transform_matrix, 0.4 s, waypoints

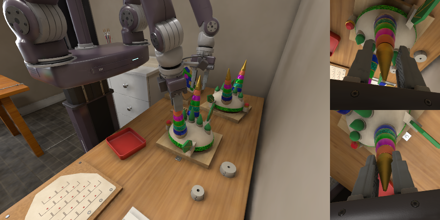R 389 -3 1001, -1 26 -97, 74 -65 -18, 23. L 386 192 999, 0 -26 -97, 98 19 -5, 36. Base. Camera 606 -400 1251, -48 71 -51, 84 54 -3
right matrix: 0.674 0.739 -0.006 0.389 0.714 -0.649 0.262 -0.003 0.190 -0.180 -0.965 1.001; gripper: 0.023
left matrix: -0.197 0.980 -0.004 0.386 0.948 0.190 -0.256 0.192 -0.251 -0.055 -0.967 0.999; gripper: 0.036
base: 0.000 0.000 0.000

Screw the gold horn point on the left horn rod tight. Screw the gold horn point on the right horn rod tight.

right matrix: -0.263 0.965 -0.004 0.390 0.931 0.255 0.263 -0.005 0.255 0.066 -0.965 1.000; gripper: 0.036
left matrix: -0.930 0.366 0.000 0.386 0.354 0.899 -0.259 0.193 -0.095 -0.241 -0.966 1.000
